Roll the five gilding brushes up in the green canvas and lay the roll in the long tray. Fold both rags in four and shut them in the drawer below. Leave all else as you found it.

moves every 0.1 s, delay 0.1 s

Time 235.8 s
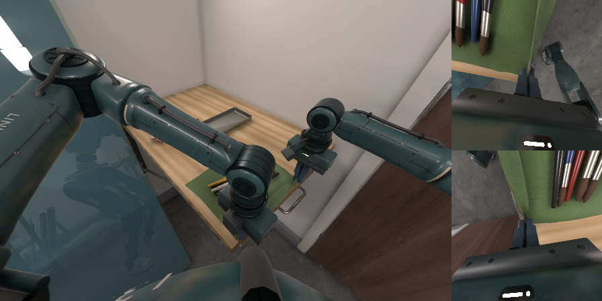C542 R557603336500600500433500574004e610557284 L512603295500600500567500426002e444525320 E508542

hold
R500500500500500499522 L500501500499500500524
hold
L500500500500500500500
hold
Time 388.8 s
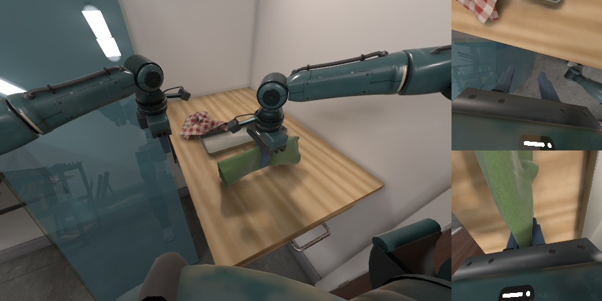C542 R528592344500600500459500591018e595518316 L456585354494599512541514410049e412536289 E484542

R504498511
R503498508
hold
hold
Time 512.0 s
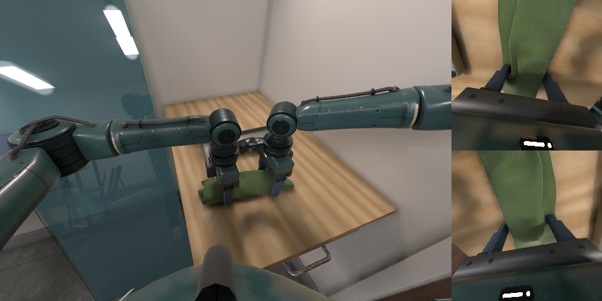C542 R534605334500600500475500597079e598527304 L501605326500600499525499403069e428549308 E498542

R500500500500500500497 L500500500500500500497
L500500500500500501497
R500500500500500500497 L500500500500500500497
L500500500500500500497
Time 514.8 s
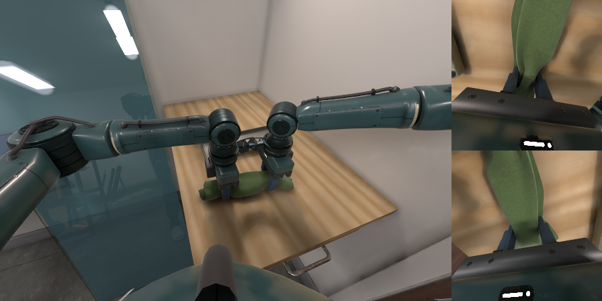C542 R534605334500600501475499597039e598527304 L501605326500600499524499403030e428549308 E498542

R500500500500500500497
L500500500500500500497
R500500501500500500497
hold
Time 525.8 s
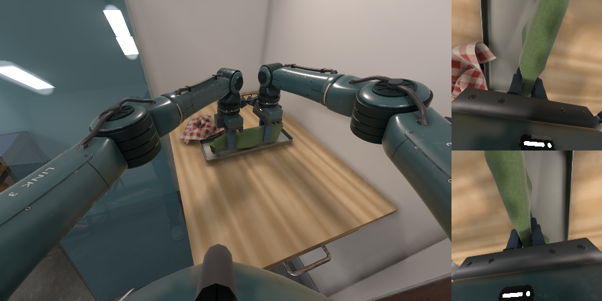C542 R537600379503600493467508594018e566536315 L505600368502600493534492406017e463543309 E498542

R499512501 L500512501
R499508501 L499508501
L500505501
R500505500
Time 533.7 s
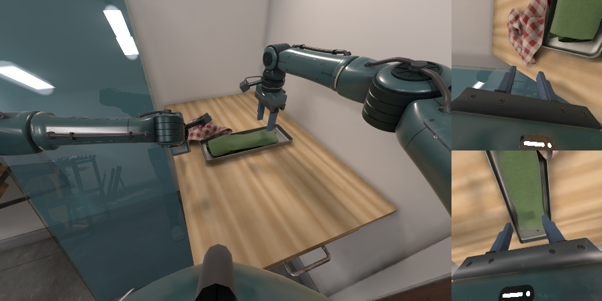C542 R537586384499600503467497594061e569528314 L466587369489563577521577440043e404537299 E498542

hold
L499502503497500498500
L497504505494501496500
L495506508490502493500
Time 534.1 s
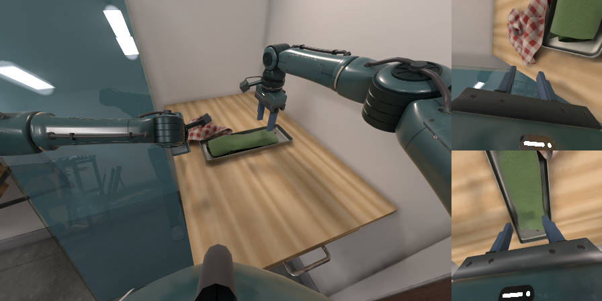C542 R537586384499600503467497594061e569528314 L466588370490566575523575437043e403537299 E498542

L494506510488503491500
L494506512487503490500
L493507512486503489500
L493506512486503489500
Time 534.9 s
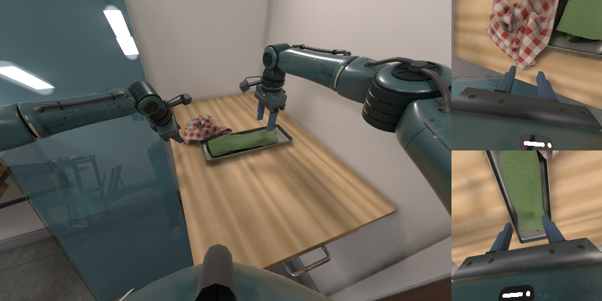C542 R537586384499600503467497594061e569528314 L460593379517588545533538414043e402540298 E498542

L494505511487503490500
L497509511488503490500
L500513511490502492500
L504518510493501494500
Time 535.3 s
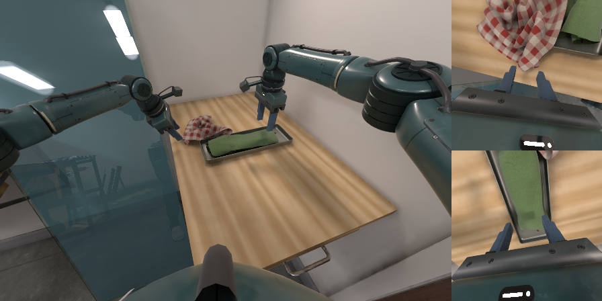C542 R537586384499600503467497594061e569528314 L458596383532591528533517407043e409544302 E498542

L506519509495500496500
L505517507498500498500
L504512504
L502506502
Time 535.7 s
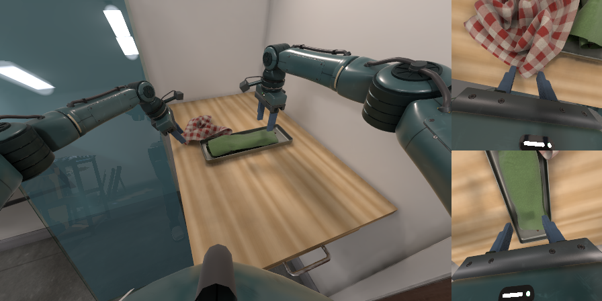C542 R537586384499600503467497594061e569528314 L460604387536590522533510406043e415549304 E498542

L501502501
hold
hold
L500500501500500500494
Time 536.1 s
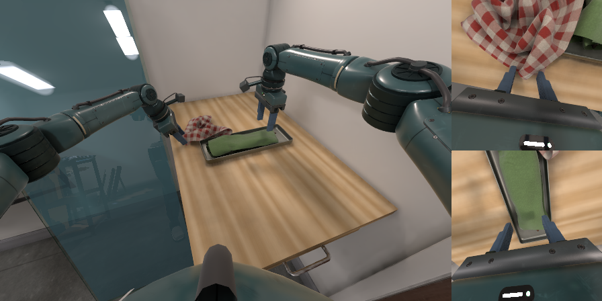C542 R537586384499600503467497594061e569528314 L461604387536590523533510406043e416549304 E498542

L501500501501500499487
hold
hold
hold
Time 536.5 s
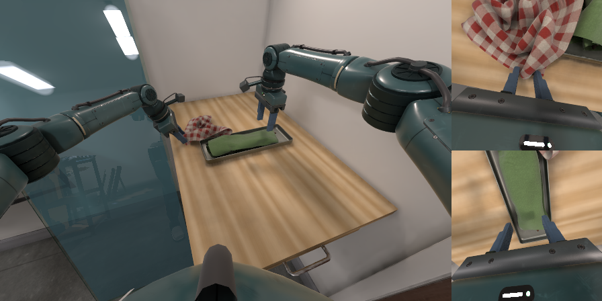C542 R537586384499600503467497594061e569528314 L461604387537590523533511406030e415549304 E498542

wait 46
L500500500500500500490
L500500500500500500490
hold
L500500500500500500503
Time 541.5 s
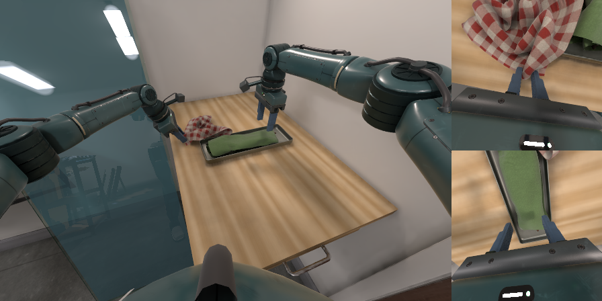C542 R537586384499600503467497594061e569528314 L461604387537590523533511406020e415549304 E498542

L500500500500500500494
hold
L500500500500500500490
hold
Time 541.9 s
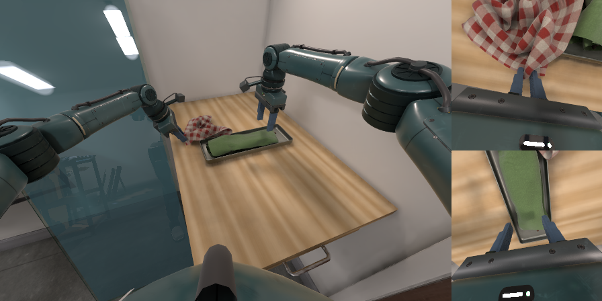C542 R537586384499600503467497594061e569528314 L461604387537590523533511406013e415549304 E498542

L500500500500500500495
hold
L500500500500500500503
hold
L500501500500500500497
hold
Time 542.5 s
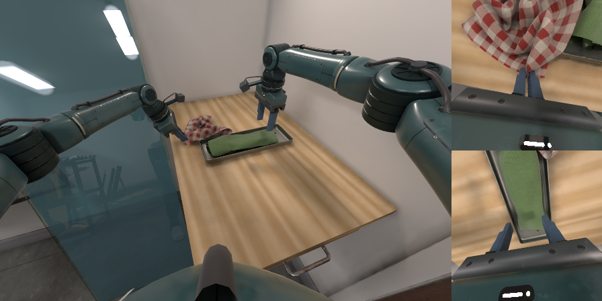C542 R537586384499600503467497594061e569528314 L461604387537590523533511406007e415549304 E498542

hold
L500500500
hold
hold
L500500500500500500490
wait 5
L499496500
L499492499501500501500
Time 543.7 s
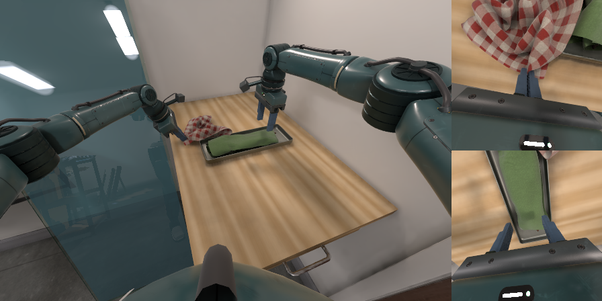C542 R537586384499600503467497594061e569528314 L461604387537590523533511406003e415549304 E498542

L499487499502500502500e493488498
L498484498502500502500e492487498
L498482499502500502500
L498483499502500502500
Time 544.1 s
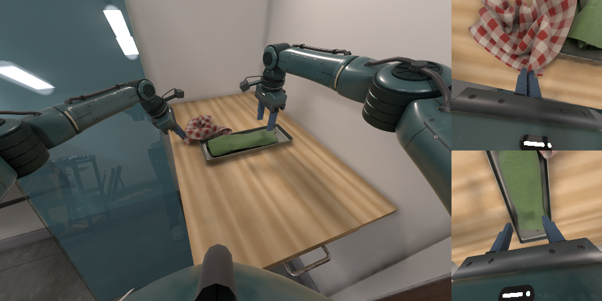C542 R537586384499600503467497594061e569528314 L461599387535590525533513406003e413545304 E498542

L499486499502499502500
L499489499502500501500
hold
L500498500
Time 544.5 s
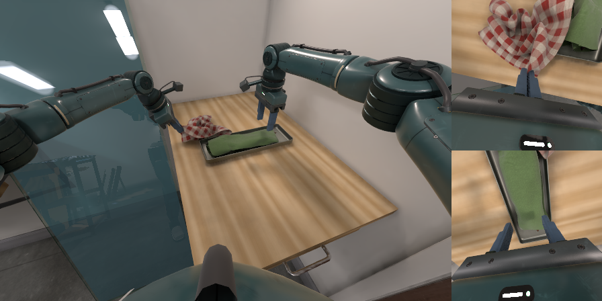C542 R537586384499600503467497594061e569528314 L460593386533590528533517407003e410542303 E498542

L500500500
hold
L500500500500499500531
hold
L500500500500500500500
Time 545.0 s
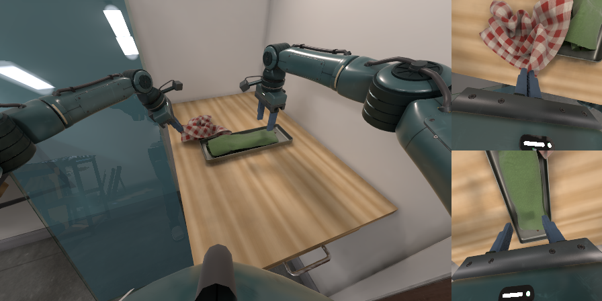C542 R537586384499600503467497594061e569528314 L460593386533590528533517407011e410542303 E498542

hold
hold
hold
hold
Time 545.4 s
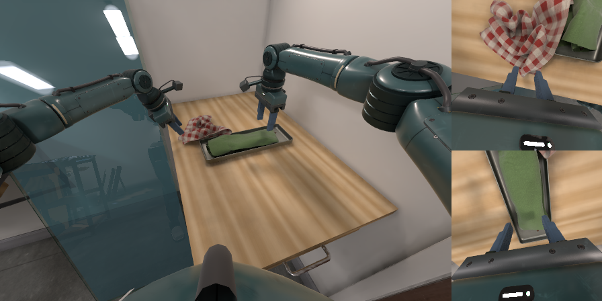C542 R537586384499600503467497594061e569528314 L460593386533590528533517407034e410542303 E498542

hold
L498502501500499503500
L497504503499499506500
L495506505498498510500
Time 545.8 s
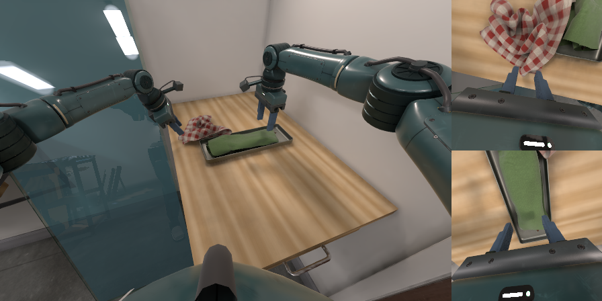C542 R537586384499600503467497594061e569528314 L459593387530591528533518407034e411542303 E498542

L494507506497498513500
L493507506497497515500
L493507506497497515500
L493507506497497514500
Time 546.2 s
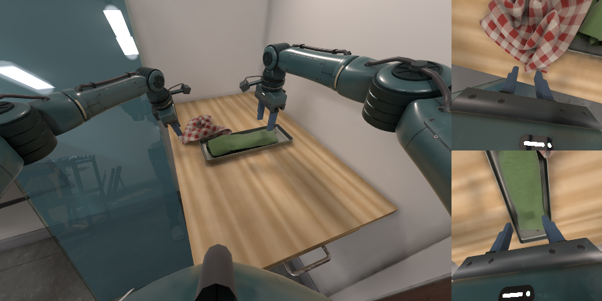C542 R537586384499600503467497594061e569528314 L456597389509597524533520408034e421539307 E498542

L493508506497497514500
L494508506498498513500
L495509506498498510500
L496510504499499506500
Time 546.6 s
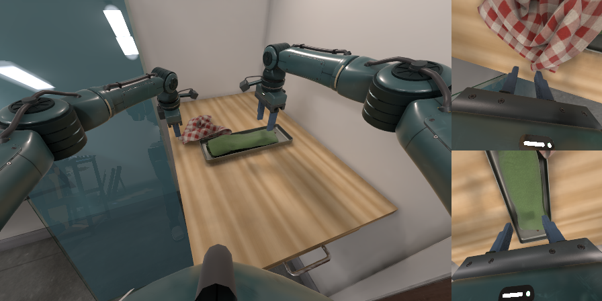C542 R537586384499600503467497594061e569528314 L454600391493597521532522408034e430540309 E498542

L498510502
L499506501
hold
hold
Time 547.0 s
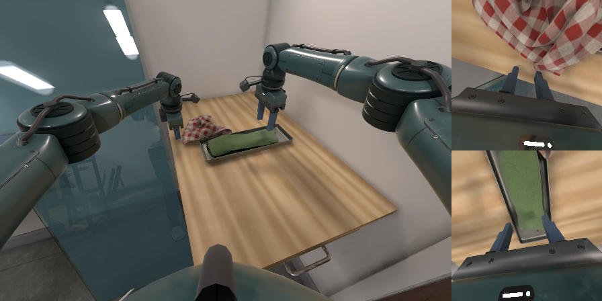C542 R537586384499600503467497594061e569528314 L453603392489597520532523408034e436542310 E498542

L500500500
hold
L500501500
hold
L500502501
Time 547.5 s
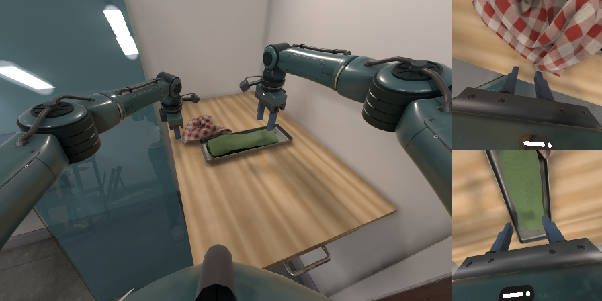C542 R537586384499600503467497594061e569528314 L453603392490597520532523408034e436542310 E498542

L500502501
L500502500
L500502500
hold
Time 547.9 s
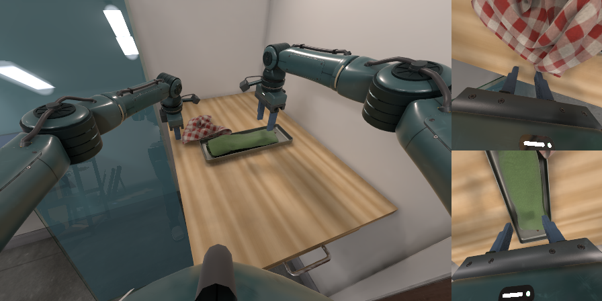C542 R537586384499600503467497594061e569528314 L453604393490597520532523408034e436543310 E498542

L500502501
hold
hold
L500502500
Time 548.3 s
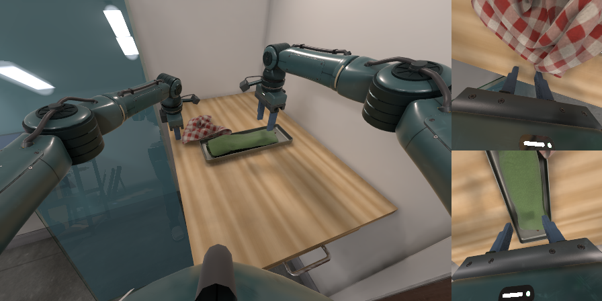C542 R537586384499600503467497594061e569528314 L453604393490597520532523408034e437543310 E498542

hold
L498502500
L496502500
L494502500
L494502500
L494502499
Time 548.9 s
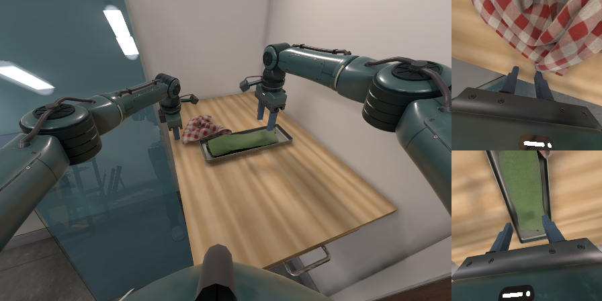C542 R537586384499600503467497594061e569528314 L452604393490597520532523408034e435543310 E498542

L494502499
L494502500
L495502500
L494502500
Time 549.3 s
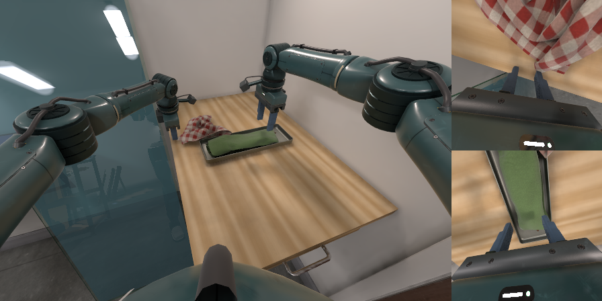C542 R537586384499600503467497594061e569528314 L450604393490597520532523408034e434543310 E498542

L494502499
L494502499
L494502499
hold
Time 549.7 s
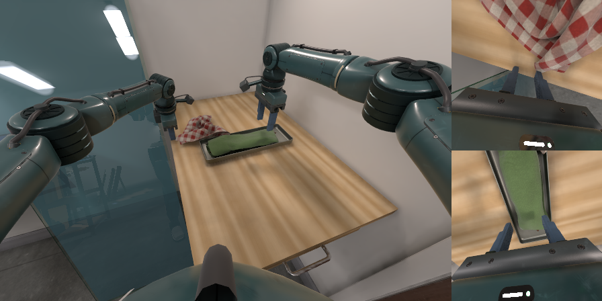C542 R537586384499600503467497594061e569528314 L448604392490597521532523408034e431543310 E498542

hold
hold
L499499500
L500497499499500500503
L503495497498500497500
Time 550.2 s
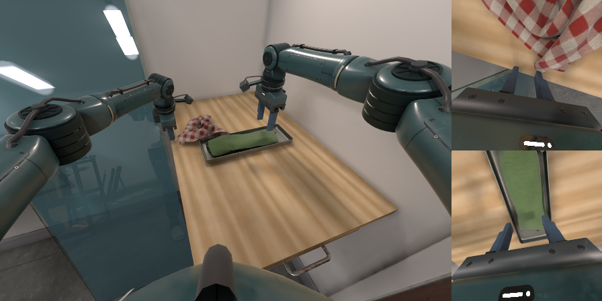C542 R537586384499600503467497594061e569528314 L447603392490597520532522408037e431542310 E498542

L507494494497501493504
L509495491497501490500
L509497490496501488500
L509498492496501490500
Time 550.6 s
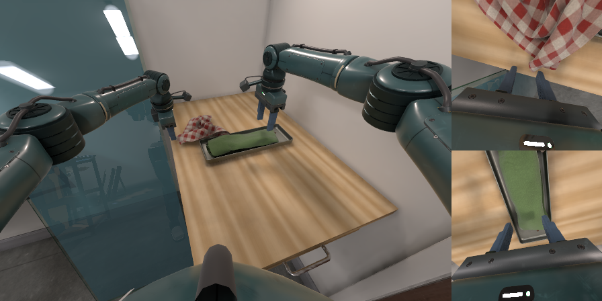C542 R537586384499600503467497594061e569528314 L451601389503599516533514407041e427542309 E498542

L507498494497501493500
hold
hold
L500501500500500499500
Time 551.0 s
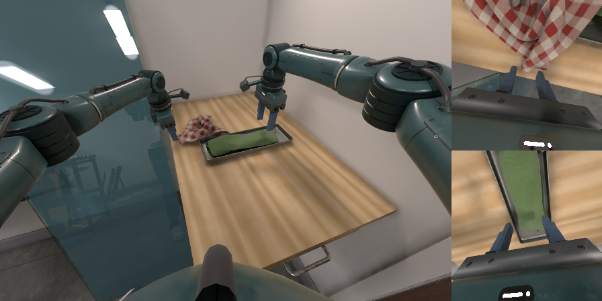C542 R537586384499600503467497594061e569528314 L453601387509599513533509406041e426542308 E498542

hold
hold
L500502500499500501500
L499504500498500503500
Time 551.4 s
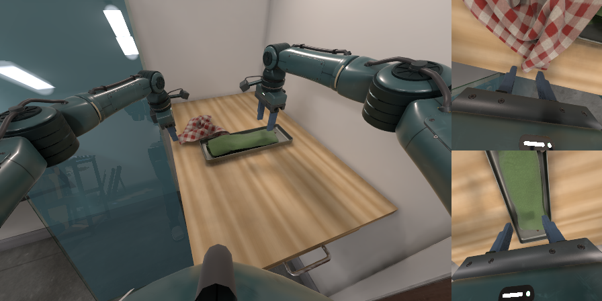C542 R537586384499600503467497594061e569528314 L452601387510599513533509406041e426543308 E498542

L499507500497500504500
L499509500496500505500
L499508500497499504500
L499505500498499503500
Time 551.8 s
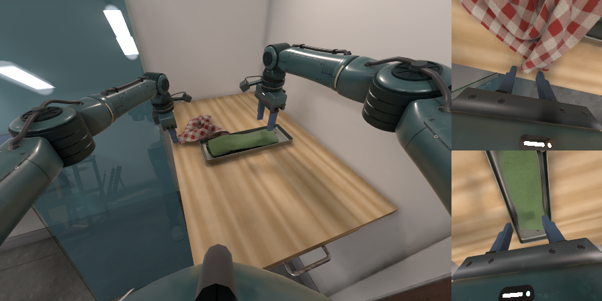C542 R537586384499600503467497594061e569528314 L452604387504600508533506406041e432544310 E498542

L499502500499500502500
L500501500
hold
hold
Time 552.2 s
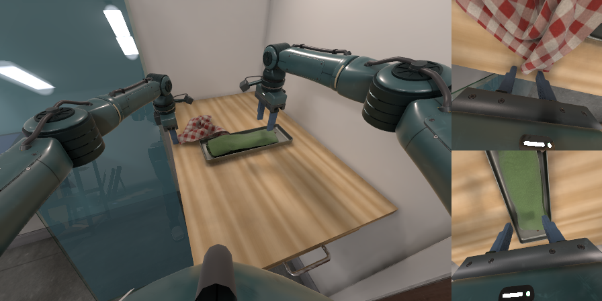C542 R537586384499600503467497594061e569528314 L452605387502600507533506406041e436544310 E498542

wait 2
L500501500
L500501501500499501500
L500502501
hold
L501502500
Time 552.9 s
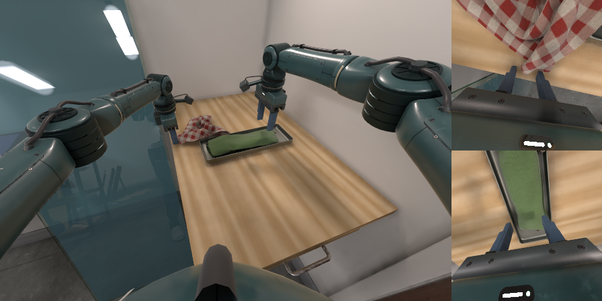C542 R537586384499600503467497594061e569528315 L452605387501600507534506406041e437544310 E498542

L501502500500500500494
hold
hold
L500502501
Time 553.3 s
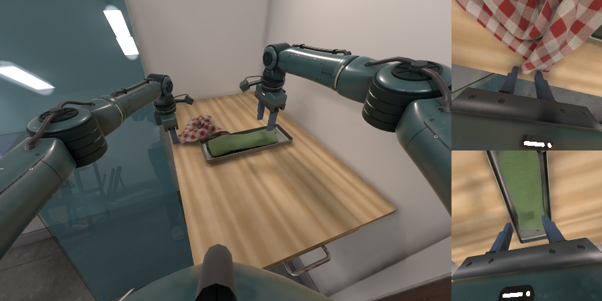C542 R537586384499600503467497594061e569528315 L452605387501600506534506406035e437544310 E498542

L500502501501500500495
hold
L500502501500500500495
hold
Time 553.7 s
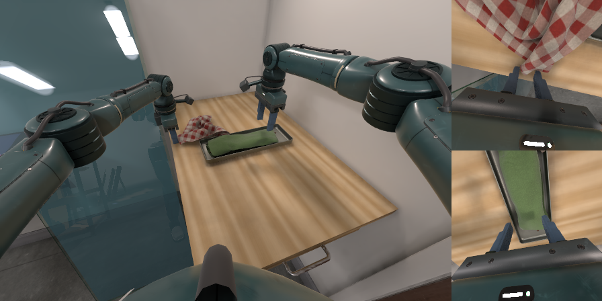C542 R537586384499600503467497594061e569528315 L452605387501600507534506406030e436544310 E498542

L500502501500500500492
hold
hold
hold
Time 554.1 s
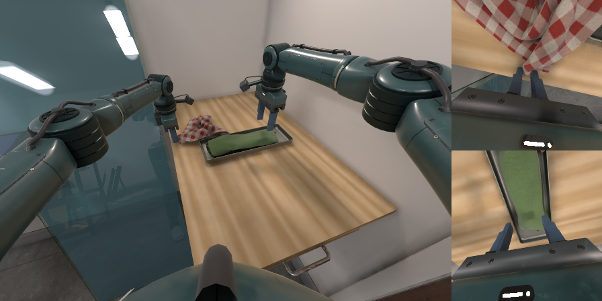C542 R537586384499600503467497594061e569528315 L452606387501600506534505406018e437545310 E498542

L499502501501500500496
hold
L499502501501500500495
hold
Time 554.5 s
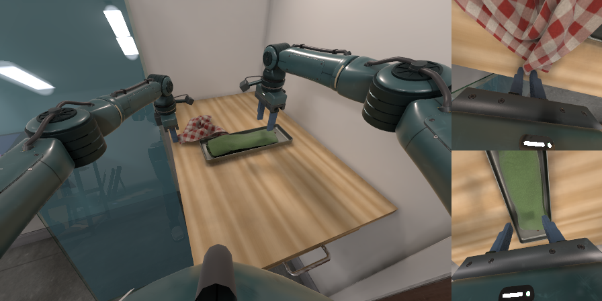C542 R537586384499600503467497594061e569528315 L452606387501600507534506406009e436545310 E498542

hold
hold
L499502501500500500497
hold
